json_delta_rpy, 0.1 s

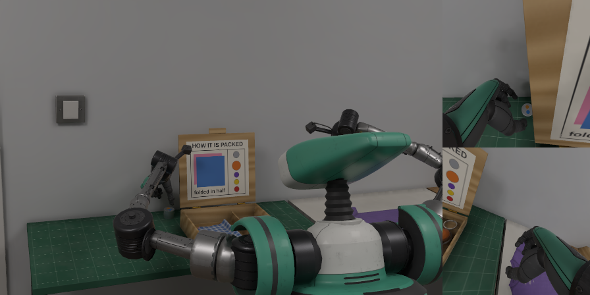R 541 -206 992, 1 1 -100, 96 -29 1, 31, tips 15 15 124, 15 78 125, 6 43 74, -10 40 66, -22 39 60. L 746 255 856, 17 -38 -91, -90 -43 0, 31, tips 15 -15 124, 15 -79 125, 7 -43 74, -10 -40 66, -21 -39 60. Base. Camera -776 644 1502, 90 -34 -28, -33 -94 8

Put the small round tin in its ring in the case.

{"left": {"position": {"x": 2.1, "y": -2.8, "z": -8.1}, "grip": 0.33}}
